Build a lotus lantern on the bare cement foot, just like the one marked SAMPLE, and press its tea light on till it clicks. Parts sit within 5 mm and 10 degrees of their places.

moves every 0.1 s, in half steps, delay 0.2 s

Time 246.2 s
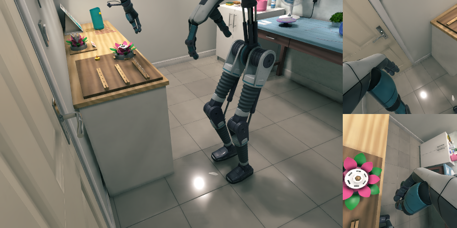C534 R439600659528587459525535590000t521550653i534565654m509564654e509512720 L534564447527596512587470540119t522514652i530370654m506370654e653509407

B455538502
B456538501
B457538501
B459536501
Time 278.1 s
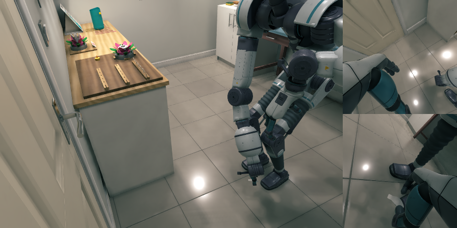C534 R618825516520598495526500597021t524529633i525587635m509554593e592684557 L599641432545587521579451537119t522514652i530370654m506370654e702569386

R500508500
hold
hold
hold
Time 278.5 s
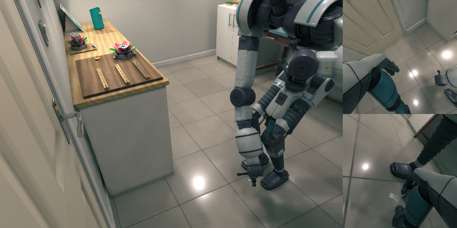C534 R618827516520598495526500597021t524529633i525587635m509554593e594683554 L599641432545587521579451537119t522514652i530370654m506370654e702569386

hold
hold
hold
hold
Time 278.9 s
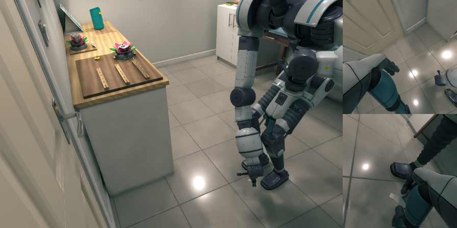C534 R618827516520598495526500597021t524529633i525587635m509554593e594683554 L599641432545587521579451537119t522514652i530370654m506370654e702569386

hold
hold
hold
hold
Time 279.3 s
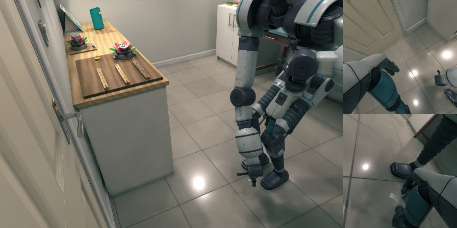C534 R618827516520598495526500597021t524529633i525587635m509554593e594683554 L599641432545587521579451537119t522514652i530370654m506370654e702569386

hold
hold
hold
hold
Rt500502500i500498500
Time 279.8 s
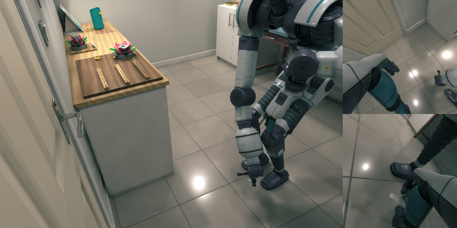C534 R618827516520598495526500597021t524529633i525587635m509554593e594683554 L599641432545587521579451537119t522514652i530370654m506370654e702569386

Rt500505500i500495500
hold
Ri501495500
Ri501495500
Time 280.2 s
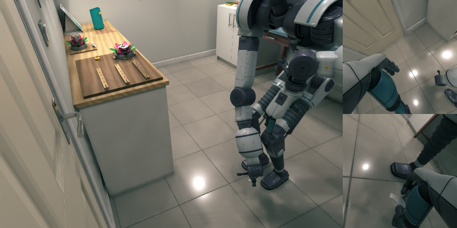C534 R618827516520598495526500597017t524532633i525584635m509554593e594683554 L599641432545587521579451537119t522514652i530370654m506370654e702569386

Rt500501500i501495500
Rt500502500i500495500
Rt500503500i500495500
Rt500504500i500495500
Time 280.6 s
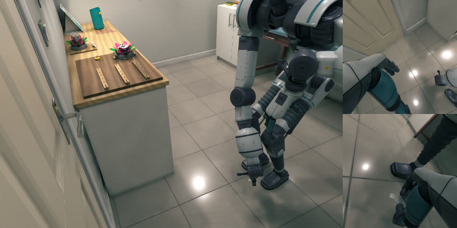C534 R618827516520598495526500597011t524535633i527578635m509554593e594683554 L599641432545587521579451537119t522514652i530370654m506370654e702569386

Rt500499500i500499500
R500500500t500501499i500498499m499500499
R500498500t501502498i501497498m500499496
R500494500
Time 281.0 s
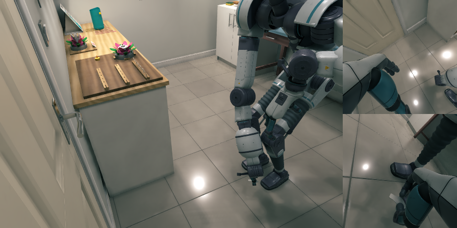C534 R618827516520598495526500597009t524536634i526575636m509554593e594683555 L599641432545587521579451537119t522514652i530370654m506370654e702569386

R499490502t500503499i500497499m500500496
R499486502t500503500i500498500m500500496
R497482501t500502501i500499501m500501504
R501476498t499504501i500497501
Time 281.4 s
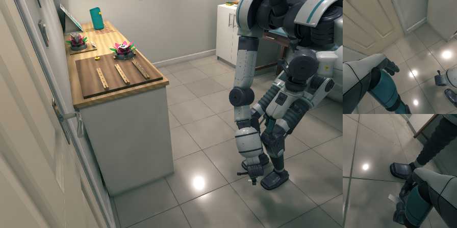C534 R618825516520598495525500597004t525539632i527572634m509554588e591684558 L599641432545587521579451537119t522514652i530370654m506370654e702569386

R500470500t499505501i500496501
R502464501t500505500
R499462502t500505500i500496500
R500462500t500504500
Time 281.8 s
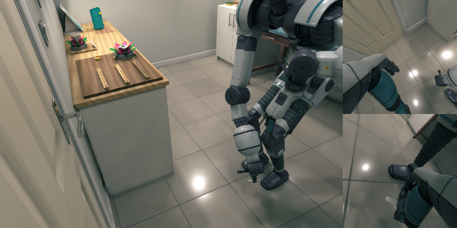C534 R618820516519598495525500597000t524543633i527569635m509554592e585684564 L599641432545587521579451537119t522514652i530370654m506370654e702569386

R500470500t500504500i500498500
R500480500t500504500i500499500
Rt500500499
Rt501502498i501496498m500500499
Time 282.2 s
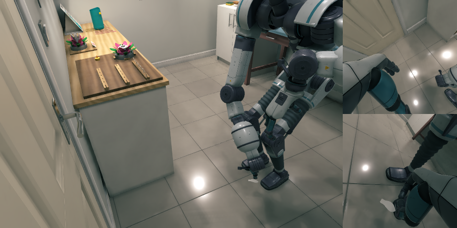C534 R618813516519598495526500597000t524548633i528566636m509554592e580685569 L599641432545587521579451537119t522514652i530370654m506370654e702569386

Rt501501499i501497499m500500496
Rt501503499i501496498
Rt500502499i500498499m500500496
Rm500500496
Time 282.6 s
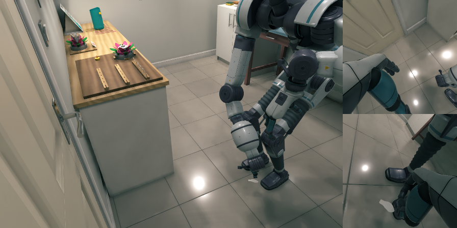C534 R618812516520598495526500597000t524548633i528565635m509555590e580684569 L599641432545587521579451537119t522514652i530370654m506370654e702569386

hold
hold
Rt500501499i500499499
hold
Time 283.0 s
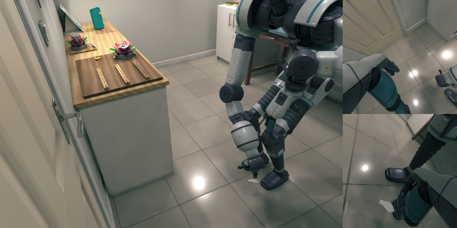C534 R618812516520598495526500597000t524548633i528564635m509555586e580684569 L599641432545587521579451537119t522514652i530370654m506370654e702569386

hold
hold
hold
hold
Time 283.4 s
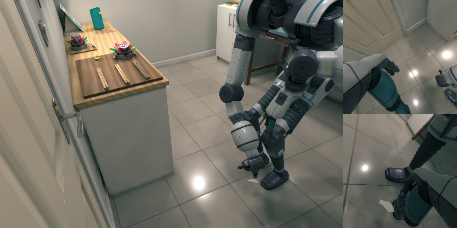C534 R618812516520598495526500597000t524548633i528565635m509555585e580684569 L599641432545587521579451537119t522514652i530370654m506370654e702569386

hold
hold
hold
hold
